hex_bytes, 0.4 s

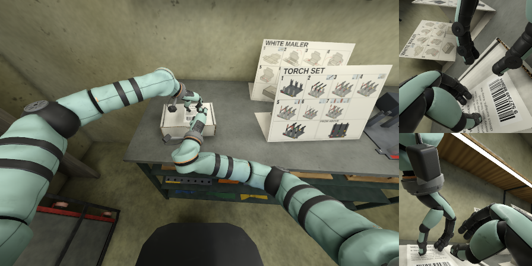R -10 368 390, -9 47 88, 58 -69 43, 20, tips 13 23 104, 18 55 105, 4 55 105. L -28 400 464, -1 98 22, -93 7 -36, 25, tips 14 -20 104, 18 -59 105, 4 -58 105. Base. Head 0 43. Camera 489, 0 78 63, 100 0 0

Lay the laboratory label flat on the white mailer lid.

7CD841797800800800C2880080080080080080080080080080080080080080080095F7F2811801800800800800800800800800800800800
